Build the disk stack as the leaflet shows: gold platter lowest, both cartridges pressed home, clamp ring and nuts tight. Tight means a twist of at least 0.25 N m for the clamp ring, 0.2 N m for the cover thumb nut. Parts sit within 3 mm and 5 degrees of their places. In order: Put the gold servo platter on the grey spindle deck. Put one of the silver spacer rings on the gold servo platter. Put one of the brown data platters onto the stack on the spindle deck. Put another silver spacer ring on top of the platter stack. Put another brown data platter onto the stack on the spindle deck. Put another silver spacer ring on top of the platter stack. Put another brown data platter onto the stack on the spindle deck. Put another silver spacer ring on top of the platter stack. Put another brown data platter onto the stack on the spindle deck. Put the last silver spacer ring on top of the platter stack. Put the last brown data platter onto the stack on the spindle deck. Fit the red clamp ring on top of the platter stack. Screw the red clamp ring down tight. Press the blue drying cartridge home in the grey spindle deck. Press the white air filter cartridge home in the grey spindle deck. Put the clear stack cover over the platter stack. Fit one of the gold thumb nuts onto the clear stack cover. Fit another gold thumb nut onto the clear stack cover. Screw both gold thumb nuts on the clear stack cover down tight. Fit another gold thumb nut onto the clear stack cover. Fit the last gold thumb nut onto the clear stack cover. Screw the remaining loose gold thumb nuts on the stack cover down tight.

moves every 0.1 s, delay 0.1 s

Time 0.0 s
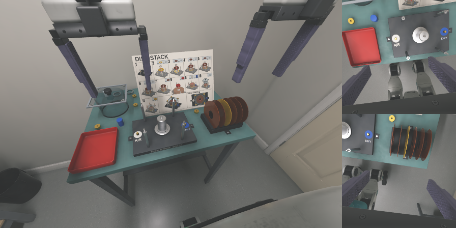C545 R562540327500600500597500526128e608484269 L469544317500600500597500526128e416491264 E485544

hold
R500497500 L500497500
R500491500e500491500 L500491500e500491500
R500482500e500482500 L500482500e500482500
R500476500e500478500 L500476500e500478500
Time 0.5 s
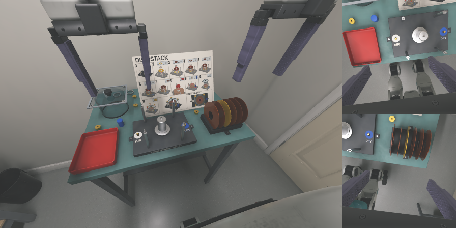C545 R562539327500600500597500526128e608485269 L469544317500600500597500526128e416492264 E485544

R500474500e499478500 L500474500e501478500
R500477500e499478500 L500477500e501478500
R500480500e500479500 L500480500e500479500
R500484500e501480500 L500484500e499480500
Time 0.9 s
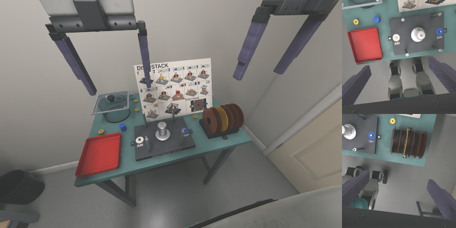C545 R562538327500600500597500526128e608484269 L468543317500600500597500526128e417490264 E485544

R500491500e502486500 L500491500e498486501
hold
hold
hold
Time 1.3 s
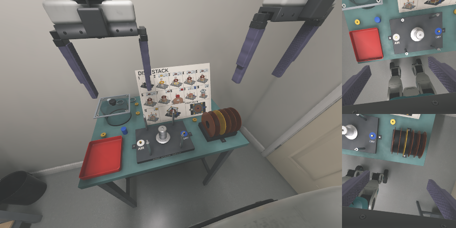C545 R562540327500600500597500525128e608484269 L468545317500600500597500526128e416491264 E485544

hold
hold
B496500504
B486500513
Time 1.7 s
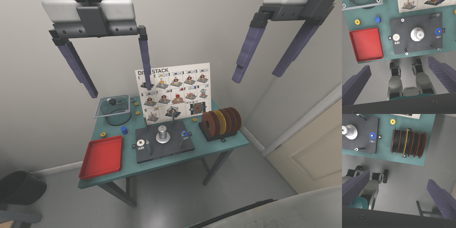C545 R562540327500600500597500526128e608484268 L468544317500600500597500526128e416491264 E485544

B473499524
B460499535
B451498544
R499499499 B444498550
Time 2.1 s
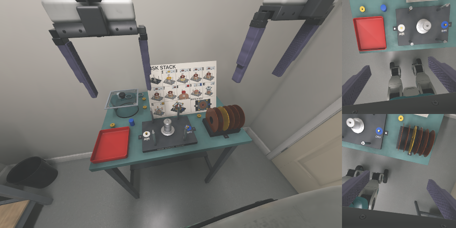C545 R562540327500600500597500526128e609484270 L468544317500600500597500526128e416491268 E485544

L499500499 B439497554
B437497556
B438497556
B443497552
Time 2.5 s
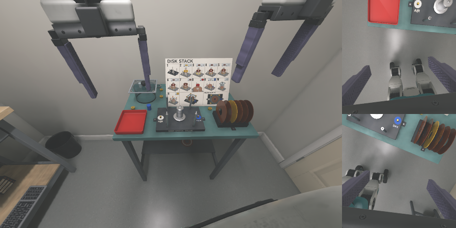C544 R562539327500600500597500526128e608484269 L468544317500600500597500526128e416491265 E485544

B449497546
L501500502 B458498538
B469499529
B481500518
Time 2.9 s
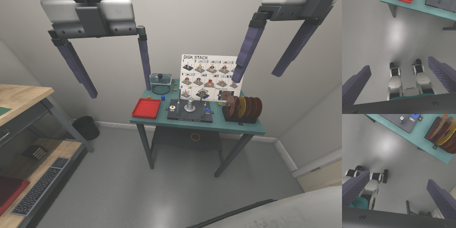C544 R562539327500600500597500526128e608484270 L468544317500600501597500526128e416491267 E485544

R501501502 L501501503
B505500504
B516500509
B525500516
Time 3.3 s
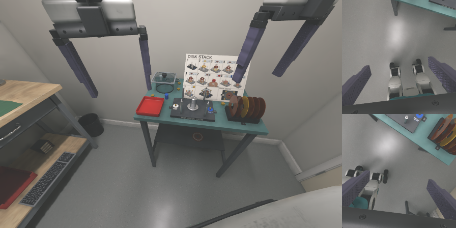C544 R562539327500600500597500526128e608484269 L469544317500600501597500526128e416491265 E485544

B533501522
R498501501 L498501501 B541501528
B548501533
B555502537
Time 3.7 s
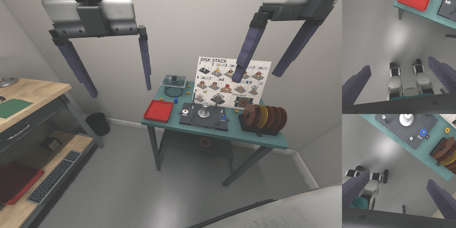C544 R562540327500600500597500526128e610484265 L468544317500600501597500526128e417491263 E485544

B560502540
R499500501 B564503542
B567503544
B568503546
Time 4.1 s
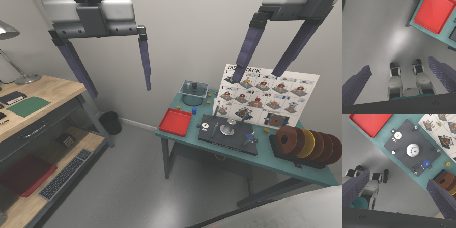C545 R562540327500600500597500526128e608484269 L468544317500600500597500526128e416491264 E485544

L499500500 B568503546
B567503545
B564502543
B560502540
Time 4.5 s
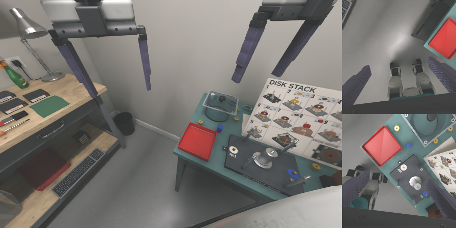C545 R562540327500600500597500526128e610484264 L468544317500600500597500526128e418491262 E485544

B555502536
B548502532
B540501527
B532501522
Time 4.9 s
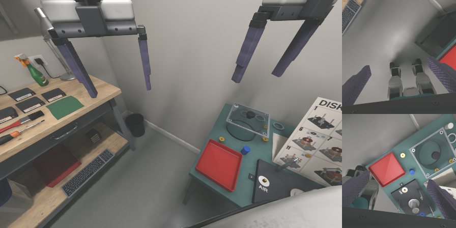C545 R562540327500600500597500526128e609484265 L468544317500600500597500526128e417491263 E485544

B524500516
R501499499 L502499499 B515500510
hold
B500500497
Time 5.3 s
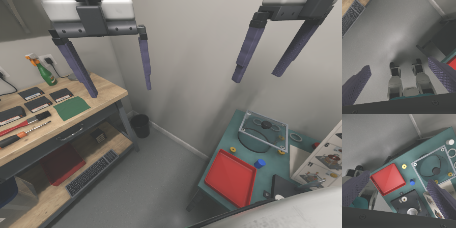C545 R562540327500600500597500526128e608484268 L469544317500600500597500526128e416491264 E485544

B499500490
L500500500 B500500483
R500501501 B500500476
R501501500 B500500470
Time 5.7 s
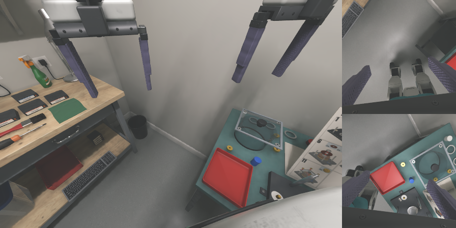C545 R562540327500600500597500526128e608484269 L469544317500600500597500526128e416491264 E485544

L501500499 B501500465
B501500459
B500500453
R501500500 B500500447
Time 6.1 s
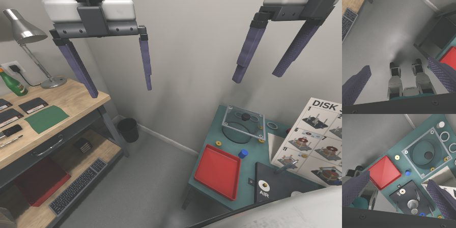C545 R562540327500600500597500525128e609484268 L469544317500600500597500526128e416491264 E485544

B500500442
L501500500 B500500438
R500500500 B500500434
B500500430
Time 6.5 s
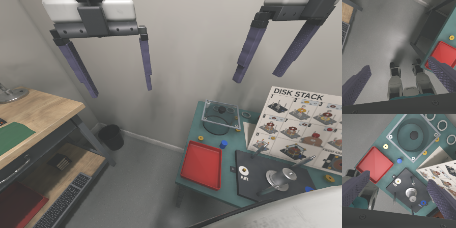C545 R562540327500600500597500526128e607485271 L469544317500600500597500526128e415491262 E485544

B500500426
B500500423
B500500421
B500500419
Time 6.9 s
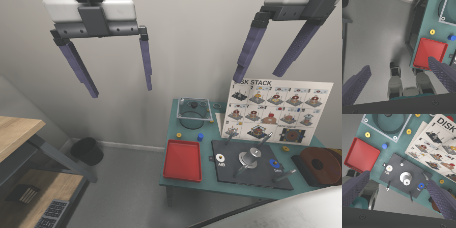C545 R562540326500600500597500526128e607485272 L469544317500600500597500526128e415491262 E485544

B500500417
B500500416
B500500416
B500500416
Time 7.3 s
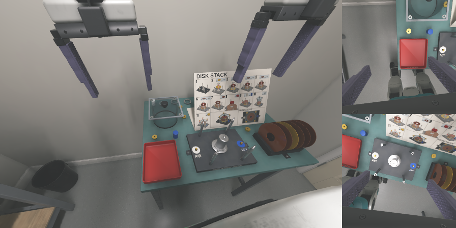C545 R562540326500600500597500526128e609485269 L469544317500600500597500526128e416491265 E485544

B500500417
B500500418
B500500419
B500500421
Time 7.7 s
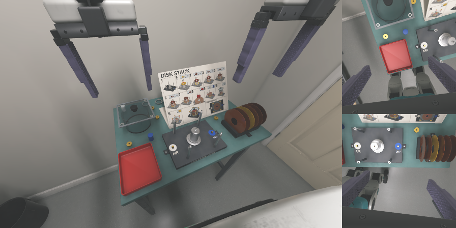C545 R562540326500600500597500526128e607485272 L469544317500600500597500526128e415491262 E485544

B500500424
B500500427
B500500430
B500500434
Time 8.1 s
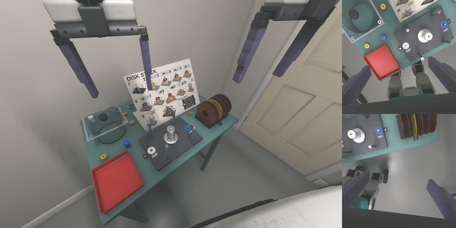C545 R562540326500600500597500526128e609485269 L469544317500600500597500526128e416491265 E485544

B500500439
B500500444
B500500449
B500500454
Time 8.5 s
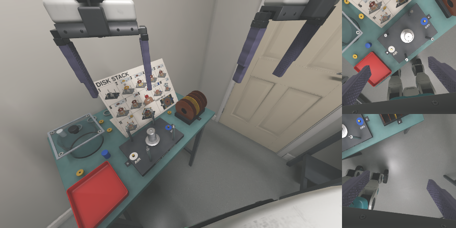C545 R562540326500600500597500526128e608485271 L469544317500600500597500526128e415491263 E485544

B500500460
R499500500 B500500466
L499500500 B500500472
B500500478
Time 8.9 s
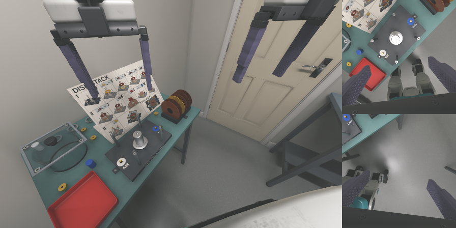C545 R562540327500600500597500526128e608485270 L469544317500600500597500526128e416491264 E485544

B500500485
R499500501 L499500500 B500500492
hold
hold
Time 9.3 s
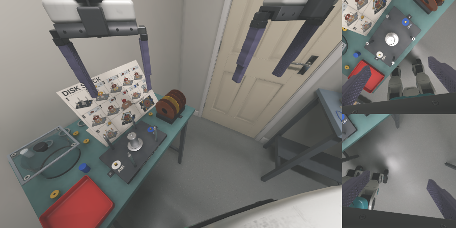C545 R562540327500600500597500526128e608484269 L468544317500600500597500526128e416491264 E485544

hold
hold
E501500
E514500
E542501
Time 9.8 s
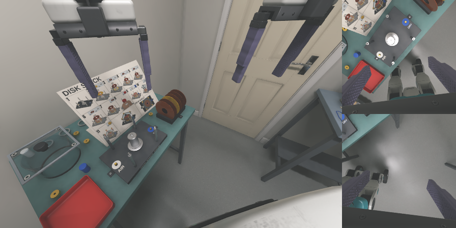C545 R563540326500600500597500524128e609484268 L470544317500600500597500524128e417491266 E486544

E573502
E595503
E596503
E575502
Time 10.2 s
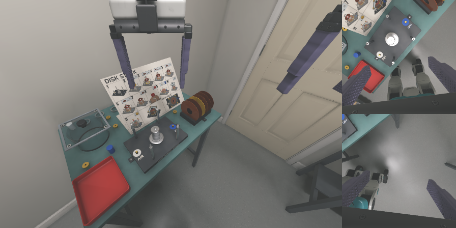C545 R592539299500600500599500490128e615484228 L501544323500600500599500490128e434491292 E506545

hold
hold
hold
hold
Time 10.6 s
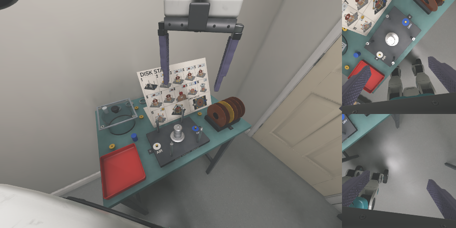C545 R602539285500600500597500475128e614484211 L515544322500600500597500475128e444491302 E514545

hold
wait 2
L495501504501501500500
L489503510502501499500
L478506519503502498500
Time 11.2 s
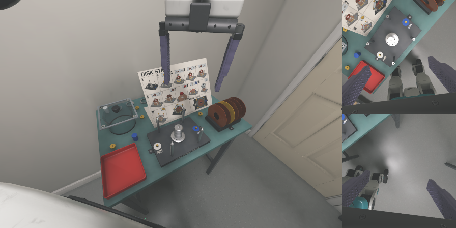C545 R602539284500600500597500475128e613484211 L514544323500600501597500474128e441491302 E515545

L469508527504504498500
L462510533505505498500e464510503
L457512537506505498500e460512501
L455512539506506498500e459514499
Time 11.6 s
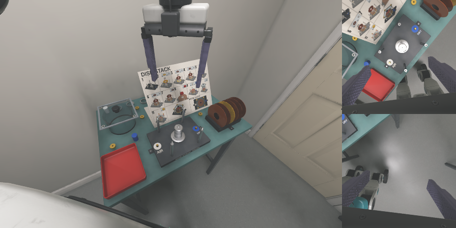C545 R602539284500600500597500475128e614484211 L502548333504600507595499469128e430494304 E515545

L455512539506506498500e462516498
L456511539506505497500e464517496
L456511539507505497500e466518495
L455511539507505498500e469518494
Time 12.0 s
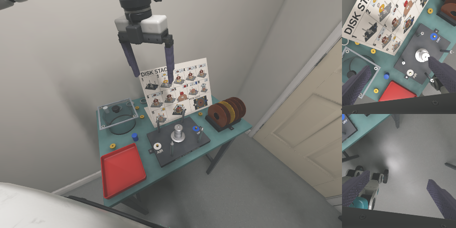C545 R602539284500600500597500475128e614484211 L480553353510598516592497460128e409503302 E515545

L455512539507505498500e473518494
L456512539507506498500e476518494
L456511539507506498500e479517494
L456511539507505497500e482516495
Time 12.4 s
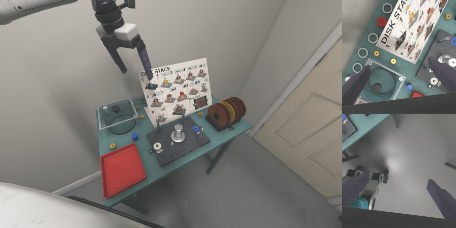C545 R602539284500600500597500475128e614484211 L461558370515596525588499452128e399511300 E515545

L456511538507505497500e486516497
L460512534506505498500e491514499
L467511529505504498500e494511499
L477509521504503499500
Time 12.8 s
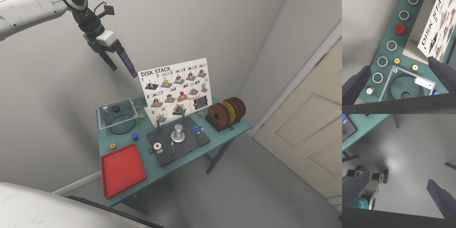C545 R602539284500600500597500475128e614484211 L442564385521593531584499445128e394517299 E515545

L486506513
L494502506502500500500
L500500501501500500500
hold
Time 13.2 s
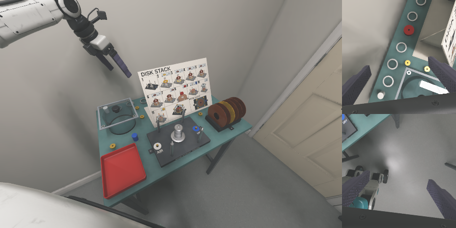C545 R602539284500600500597500475128e614484211 L437566390523591533582500443128e394519299 E515545

hold
L500500500
R499500500500501501500
R497501501502504503500
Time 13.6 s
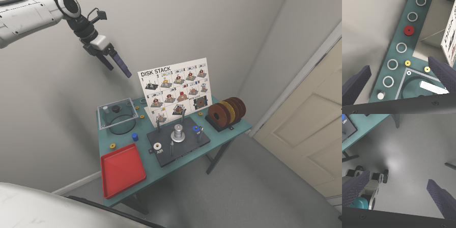C545 R601539284500600500597500474128e614484211 L437566390523591534582500443128e394519299 E515545

R495503503504507507500e504504493
R493504505505511511500e504505490
R490504506506515515500e506507487
R486502509507519519500e509510484
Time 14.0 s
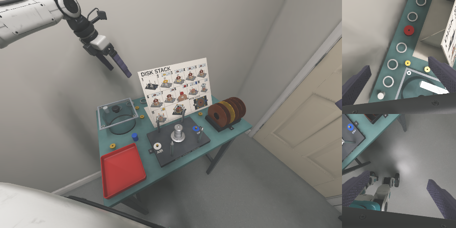C545 R598541286485598508590517460128e616486207 L437566390523591534582500443128e394519299 E515545

R484499513507523523500e510514482
R484495517507527528500e511517480
R484489521506530533500e512520478
R486482524505533538500e513524478
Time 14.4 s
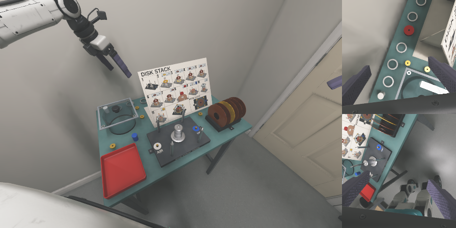C545 R591539294454583531552553434128e620494199 L437566390523591534582500443128e394519299 E515545

R491476527502534543500e513528479
R498471530499535549500e513531481
R508468533496535554500e513534484
R518469534493533558500e513537486
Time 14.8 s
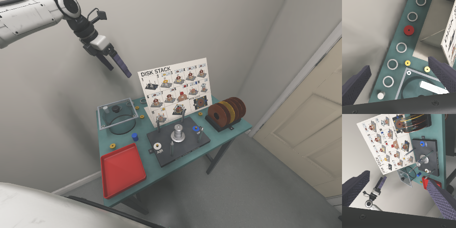C545 R589528305434547558479563425128e625503192 L437566390523591534582500443128e394519299 E515545

R528474534489531562500e513540492
R536484534485527566500e512540497
R540499535481523569500e511541502
R540516536478520570500e510541507
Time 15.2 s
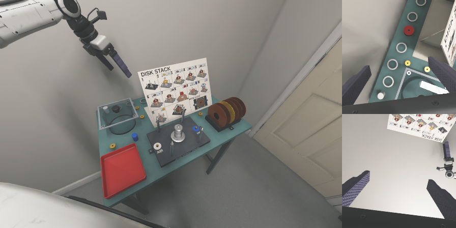C545 R603519320445499583417493445128e630519188 L437566390523591534582500443128e394519299 E515545

R532534535475516569500e509539512
R520551535473513568500e507535517
R504565533470510565500e506532521
R487576529467508562500e504528524 Le500499499
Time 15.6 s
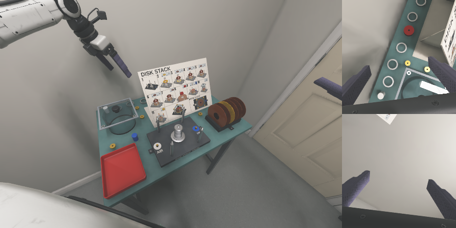C545 R614537335473492596466408483128e634536194 L437566390523591534583500444128e394519299 E515545

R476577523466508558500e503523528
R472572518465508552500e501520530
R475565513465510547500e500515530
R475554507468509539500e499510528
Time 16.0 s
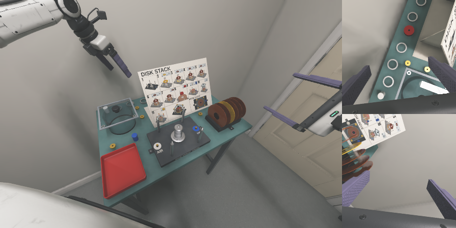C545 R602571345479527594554423534128e635549209 L437566390523591534583500444128e394519299 E515545

R478541503472509532500e499505524
R479532499474508527500
R480525497476507522500
R481519495480505518500
